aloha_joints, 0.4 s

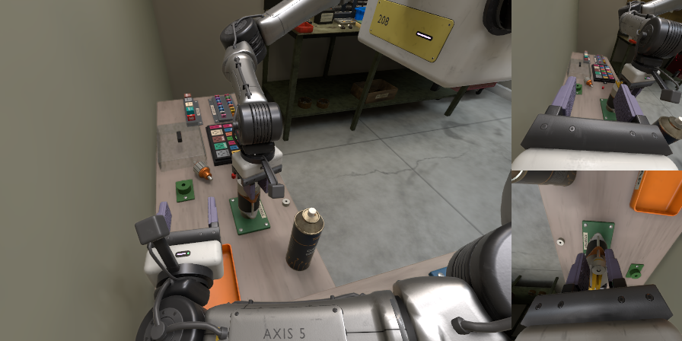R joints 63 3 -92 88 64 -86 -18, 425 97 168, 0 0 -100, 97 25 0, 28. L joints 56 41 -76 60 -14 78 -110, 571 210 268, -12 -99 0, -99 12 0, 62. Torso joints 523. Base. Camera 542 468 591, -21 -69 -69, -96 27 3
[0.981, 0.709, -1.324, 1.053, -0.242, 1.362, -1.919, 0.66, 1.103, 0.056, -1.606, 1.529, 1.109, -1.495, -0.323, 0.30, 0.523, 0.000, 0.000, 0.000]

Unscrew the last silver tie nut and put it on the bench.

[0.982, 0.711, -1.324, 1.057, -0.242, 1.360, -1.917, 0.66, 1.016, 0.054, -1.479, 1.501, 1.015, -1.586, 0.538, 0.30, 0.522, 0.000, 0.000, 0.000]
